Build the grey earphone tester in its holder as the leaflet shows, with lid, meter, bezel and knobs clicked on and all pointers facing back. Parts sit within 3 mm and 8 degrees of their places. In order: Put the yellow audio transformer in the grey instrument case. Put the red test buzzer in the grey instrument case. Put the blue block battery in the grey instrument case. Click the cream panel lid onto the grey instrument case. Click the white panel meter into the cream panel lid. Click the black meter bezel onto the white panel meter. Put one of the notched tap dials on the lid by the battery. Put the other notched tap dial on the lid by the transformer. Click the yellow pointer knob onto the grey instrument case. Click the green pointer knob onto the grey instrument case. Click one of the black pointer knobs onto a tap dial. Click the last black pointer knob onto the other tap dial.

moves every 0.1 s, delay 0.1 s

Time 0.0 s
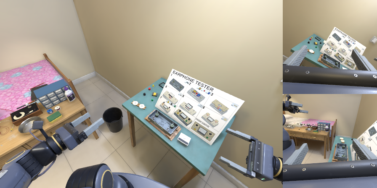C544 R578611300417507556555485582110e599543231 L455600321562507578572457446110e444550218 E520544

hold
R500498500 L500498500
R500492500e500492500 L499492500e500492500
R500484500e500484500 L499484500e499483500
R499477500e499477500 L499477500e500478500
R499473500e496476498 L500473500e505479497
R499474500e496477498 L500474500e504479498
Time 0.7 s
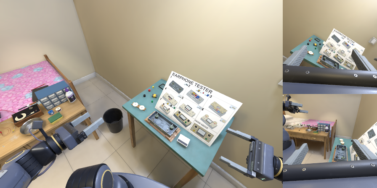C544 R578611300417507556555485582110e599543231 L455599321562507578572457446110e445550218 E520544

R500476500e499478499 L500477499e502479499
R500479500e501479501 L500479500e499478501
R500478500e500478500 L500478500e499478500
R499478500e500479500 L499478500e499478500
R499477500e500478500 L499478500e500478500
